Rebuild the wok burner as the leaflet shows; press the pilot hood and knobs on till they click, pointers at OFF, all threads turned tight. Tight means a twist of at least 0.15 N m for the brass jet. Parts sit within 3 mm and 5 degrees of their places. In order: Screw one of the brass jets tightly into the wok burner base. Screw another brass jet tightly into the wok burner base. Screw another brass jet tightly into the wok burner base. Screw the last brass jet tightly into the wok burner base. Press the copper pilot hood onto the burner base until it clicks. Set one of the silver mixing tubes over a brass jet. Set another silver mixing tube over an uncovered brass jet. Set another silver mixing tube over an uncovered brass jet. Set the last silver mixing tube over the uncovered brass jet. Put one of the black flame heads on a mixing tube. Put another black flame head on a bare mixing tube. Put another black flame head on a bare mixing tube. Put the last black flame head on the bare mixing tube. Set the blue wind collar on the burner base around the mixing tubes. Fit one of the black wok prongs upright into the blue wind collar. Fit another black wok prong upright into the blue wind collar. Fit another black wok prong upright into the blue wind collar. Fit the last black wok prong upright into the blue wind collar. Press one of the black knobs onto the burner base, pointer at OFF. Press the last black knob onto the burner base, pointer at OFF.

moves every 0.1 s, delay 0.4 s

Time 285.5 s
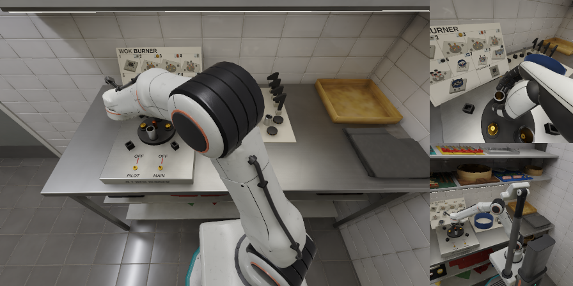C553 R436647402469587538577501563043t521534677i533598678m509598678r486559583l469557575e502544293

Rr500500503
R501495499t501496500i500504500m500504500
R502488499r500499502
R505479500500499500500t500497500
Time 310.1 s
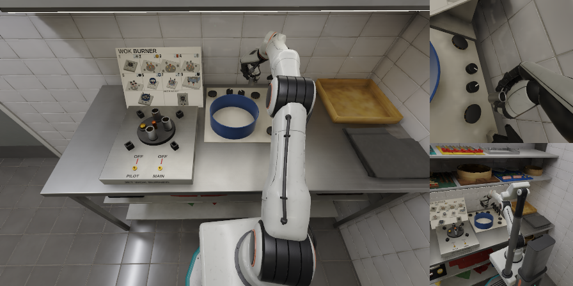C553 R551652476526594521439499580027t521542676i534591678m509591678r486558583l470558575e546574337

R446489463
R447489463
R446489462
R448488463
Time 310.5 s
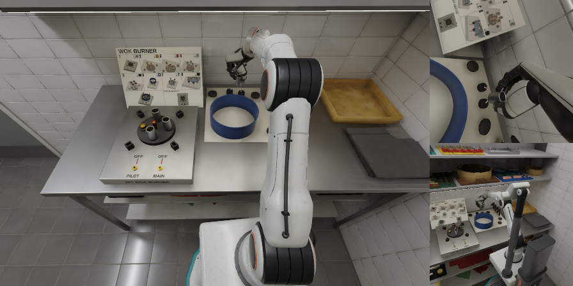C553 R530644462526594521439499580027t521542676i534591678m509591678r486559580l469559573e538557324

R447488463
R447488464
R447489464
R448489464
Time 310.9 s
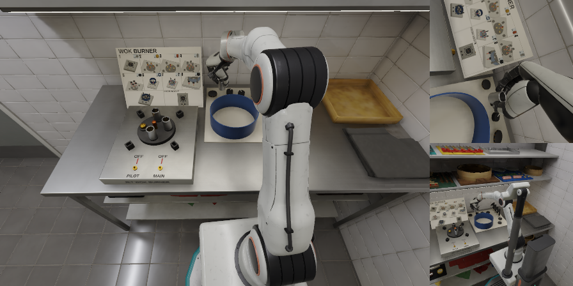C553 R507640446527594521439500580027t521542676i533591678m508590677r486560579l469560573e530547312

R448489464
R447488463
R447488463
R447489462
